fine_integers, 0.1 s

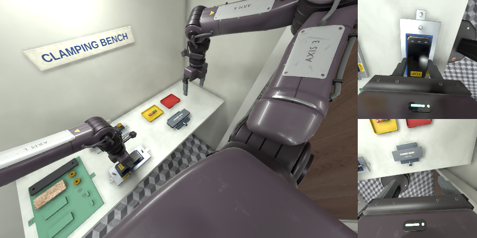R 440 -457 277, 0 0 -100, 0 -100 0, 110. L 449 -6 50, 0 0 -100, -100 -6 0, 55. Base. Camera 112 -56 660, 46 -42 -78, -67 -74 0
44021,-45652,27727,-31389,2,35,11000,44900,-557,5021,-22880,21525,-27,5467,0,0,0

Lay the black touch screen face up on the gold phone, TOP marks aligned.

44021,-45493,27801,-31406,2,16,11000,44919,-571,4195,-22939,21490,-93,5132,-2,21,2
